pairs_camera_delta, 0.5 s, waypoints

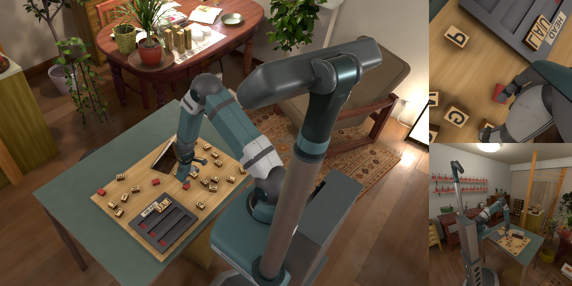R -97 149 1481, 39 24 89, -65 76 8, 29, tips 15 16 125, 15 77 125, 7 43 74. Base. Camera 1247, 3 -69 -72

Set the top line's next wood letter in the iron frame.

position x=+78 y=-60 z=+61 rotation rx=+15.6 ry=+16.5 rz=+52.3 grip=+1 thumb thumb_x=+0 thumb_y=+0 thumb_z=+0 index index_x=+0 index_y=+1 index_z=+0 middle middle_x=+0 middle_y=+0 middle_z=-1 | base forward=+0 left=+0 turn_left=+0.0
